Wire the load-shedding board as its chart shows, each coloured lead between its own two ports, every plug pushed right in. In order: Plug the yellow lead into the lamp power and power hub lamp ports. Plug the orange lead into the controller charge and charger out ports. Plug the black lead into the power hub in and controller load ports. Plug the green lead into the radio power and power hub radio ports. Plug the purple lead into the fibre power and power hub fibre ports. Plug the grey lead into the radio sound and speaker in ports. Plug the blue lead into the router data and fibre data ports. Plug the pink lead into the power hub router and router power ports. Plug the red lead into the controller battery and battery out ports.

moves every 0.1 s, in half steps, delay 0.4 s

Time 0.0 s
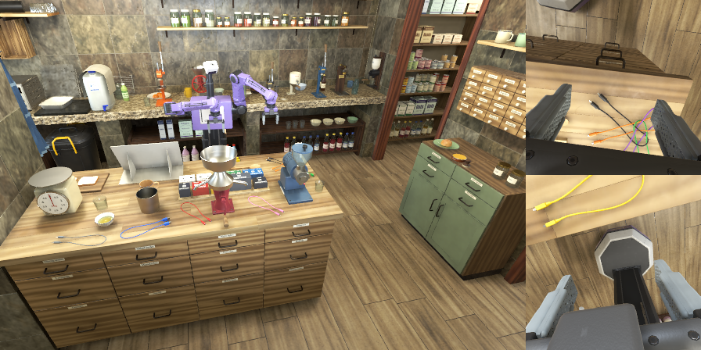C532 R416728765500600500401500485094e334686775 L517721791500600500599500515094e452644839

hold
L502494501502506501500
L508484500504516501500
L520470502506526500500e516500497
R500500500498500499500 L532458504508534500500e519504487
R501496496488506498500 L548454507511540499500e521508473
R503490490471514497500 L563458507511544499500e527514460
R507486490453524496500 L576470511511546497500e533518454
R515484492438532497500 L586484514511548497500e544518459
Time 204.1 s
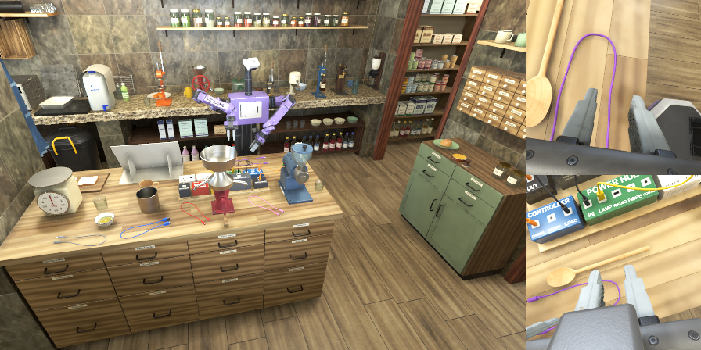C532 R451729729504585447400501493027e382674813 L485759755441580488480500598038e555688830

R504500501 L504500501500498500500 B545503575
L504500501 B543503571
B539503565
B534502556
B527502544
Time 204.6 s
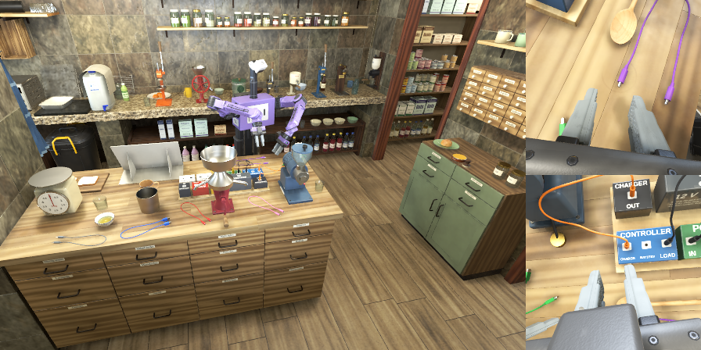C532 R505729708517585450406500467027e415674773 L531760742446580473456500590038e578688834

R493498502 L493498502 B519501531
R491498501 B511501517
R489496501 L491498501501502498500
hold
hold
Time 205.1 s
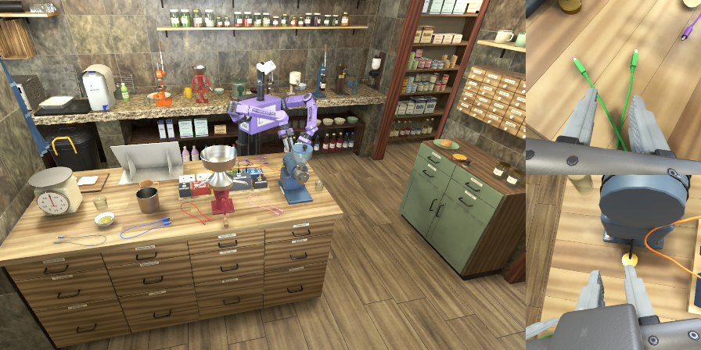C532 R552729703527585455415500448027e452674745 L570760742453580462437500578038e596688841

L500498500500500500500
hold
hold
hold
hold
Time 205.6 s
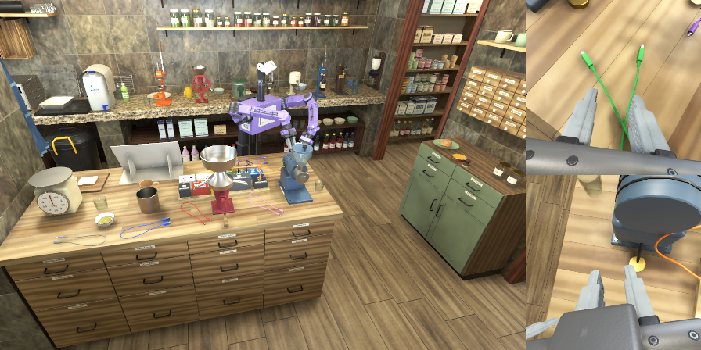C532 R554729703529585455416500446027e456674742 L571759742454580462436500577038e598688842

L497500497494486505500
L497504491491468510500
L493506483483452516500
L488508477478440518500
L484510476474434517500
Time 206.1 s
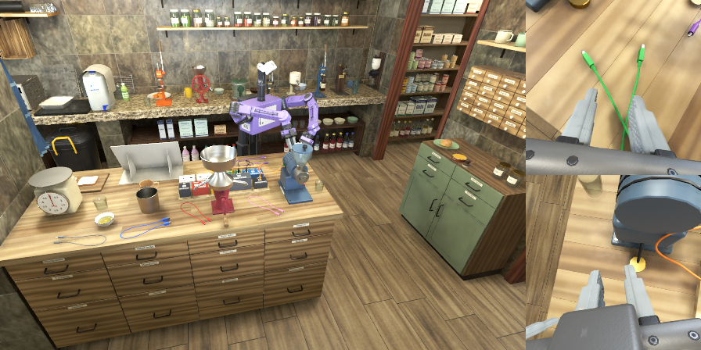C532 R554729703528585455416500446027e456674742 L572759742454580462436500577038e598688842

L481512475470430516500
L480514477469428513500
L483516480470430509500
L487524481477448505500
L491532481485468502500
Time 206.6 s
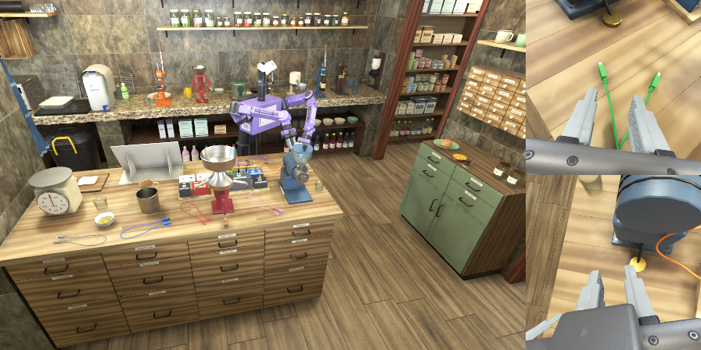C532 R554729703528585455416500446027e456674742 L570761738465569437413500549038e599684846

L496534480
L497530482e487522475
hold
hold
hold
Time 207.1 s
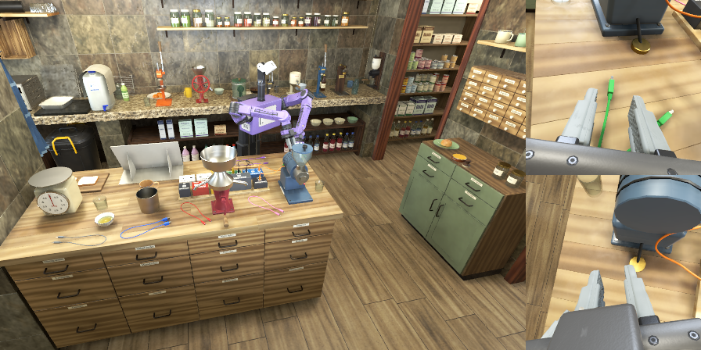C532 R554729703528585455416500446027e456674742 L566765733489555417401500514038e591680840

hold
hold
hold
L499512483500500500487
L496522467
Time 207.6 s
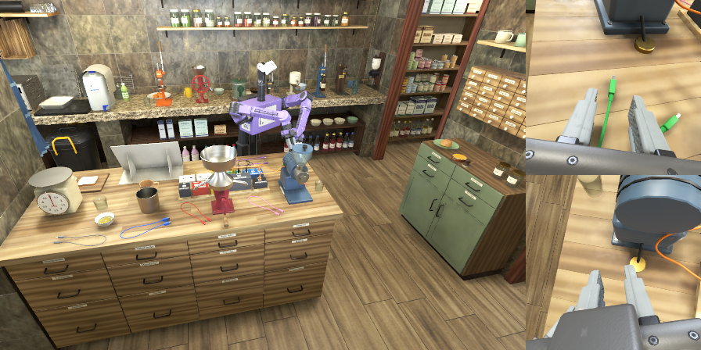C532 R554729703528585455416500446027e456674742 L566768731490554417401500512038e590682837

L493530456
L493530456500502500500
L495526461
L497522470
L497520476500500500500
L497520482
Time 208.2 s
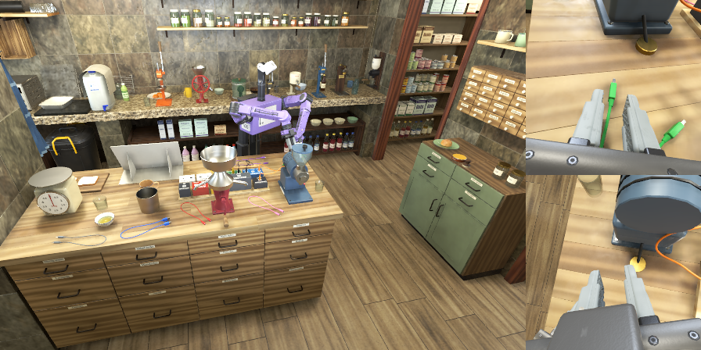C532 R554729703528585455416500446027e456674742 L566771727490554417401500512025e588686834

L498520487
L499520491
hold
hold
L501506498500500500475
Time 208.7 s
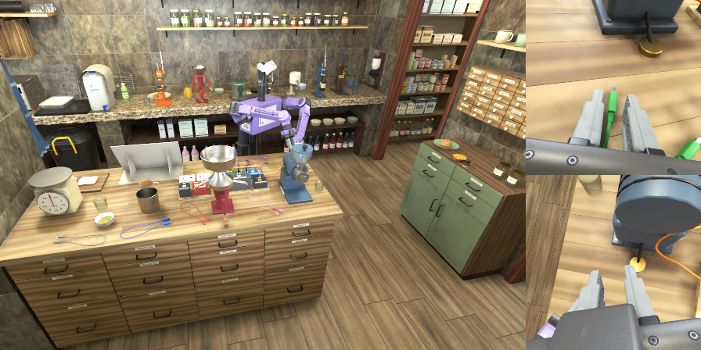C532 R554729703528585455416500446027e456674742 L565776721489555417401500513025e586693830

hold
hold
hold
hold
hold
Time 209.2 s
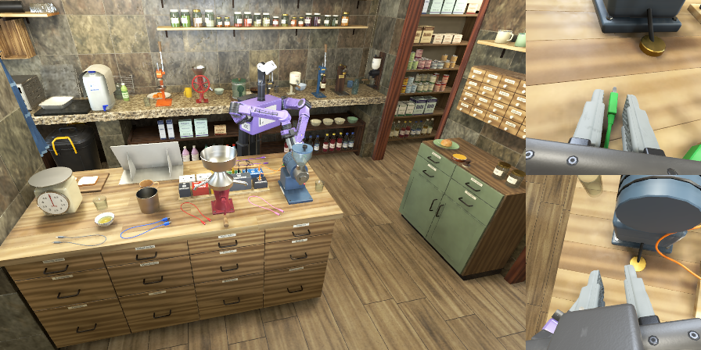C532 R554729703528585455416500446027e456674742 L565778720489554417401500513025e586696829

R501502498503510499511 L501502498
R499502497505518497500 L501496498
R499502497506526495500 L501490498
R498502499506530495500 L499482502
R494504506507546492500 L498464514
R490504513508564488500 L494448532
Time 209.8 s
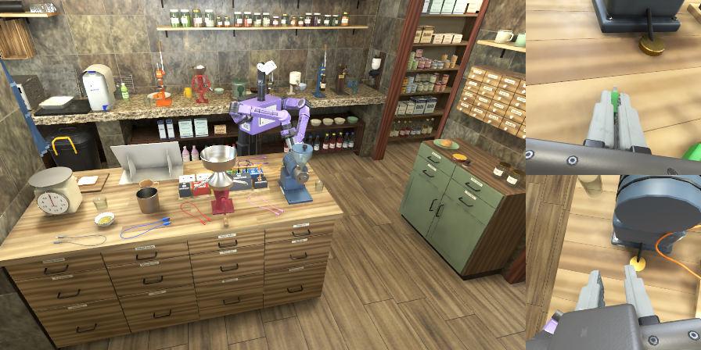C532 R554729703528585455415500447035e456674742 L564778720489554417401500513008e586696829

R489506522509578484500 L490444564502502501500
R488506526508584482500 L484452598504506499500e520416557
R489506528504586480500 L478468623504510499500e531424568
R489506530500586479500 L475480635506514500500e537436575
R490504532498586479500 L474490638506516500500e543450578
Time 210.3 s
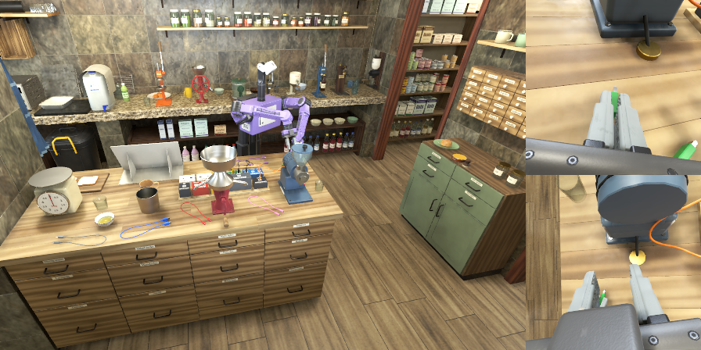C532 R553730703520586453404507472038e460673743 L564773721489554417401500513008e586690830

R492504533495586477500 L472492638508520500500e542458580
R494504534493584477500 L470492637509522499500e539462583
R496506534489584474500 L468488635509524499500e534464586
R496504534487582473500 L469486625509526497500e530468585
R498504533486580472500 L472482611511528497500
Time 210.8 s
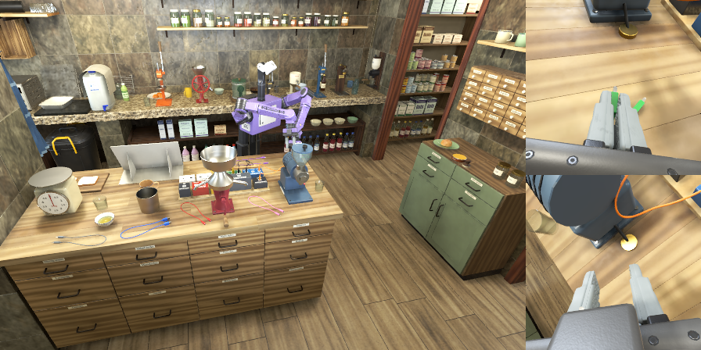C532 R551731708504586449405519525038e467670746 L561767742485556419402500518008e592676844

R499504531483578474500 L476482583512530495500
R501504530481576473500 L482482557512532495500
R503502530481572473500 L488488532509524497500
R504502528479570473500 L493492515
R504502526479566474500
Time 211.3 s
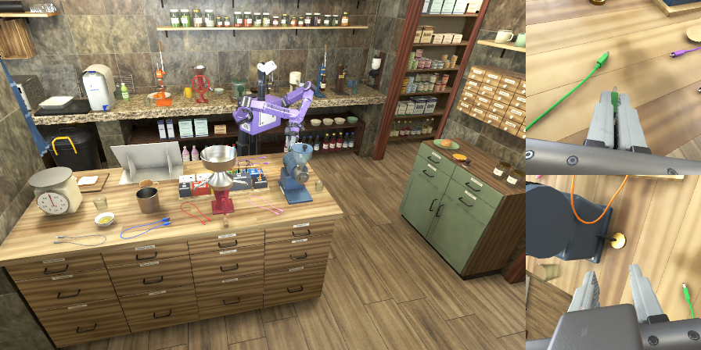C532 R550732716486583447445538574038e475668749 L555764771473562426406500535008e599669860

R504502526477564474500
R505500525476562476500
R505500523476558476500
R505500523478556476500
R506498521478554476500
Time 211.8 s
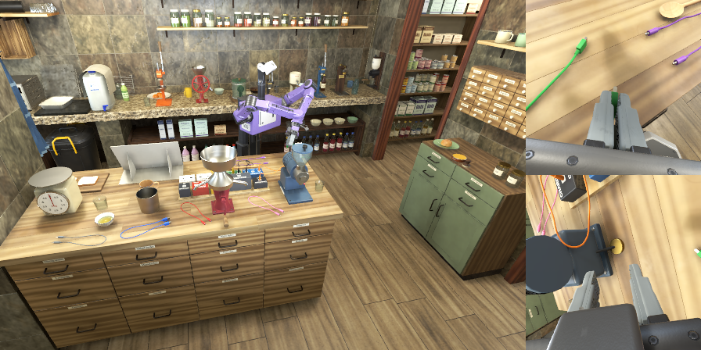C532 R550732722474580446496555583038e483668752 L552761778464566434412500548008e601667868

R504498520476552476500
R504496520476552478500
R504496520476550478500
R505496518474550477500
R505496518474550477500
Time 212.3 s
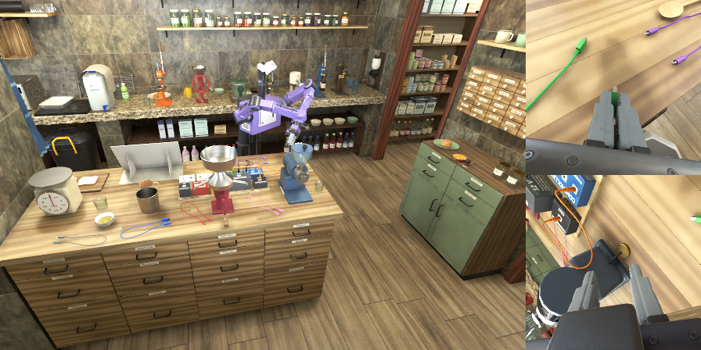C532 R552732726464576446538565566038e490669755 L552761778464566434412500548008e601667868

R505496518474550477500
R503494518472550477500
R503492518470552476500
R501490517468552473500
R502488515467554473500
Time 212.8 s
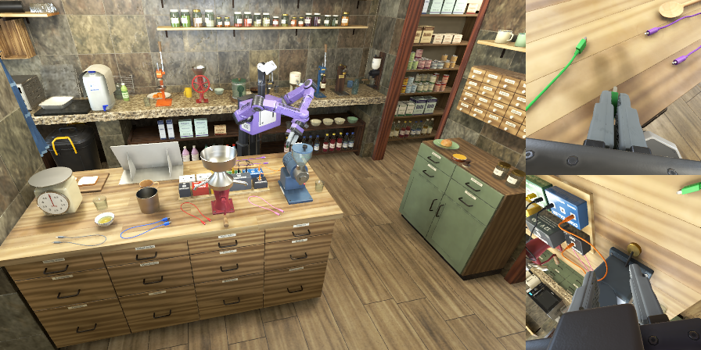C532 R552732730458573447565565538038e495670758 L552761778464566434412500548008e601667868

R500484515465556472500
R498482514463558472500
R495480511459560470500
R493478510458562468500
R489484509456564467500
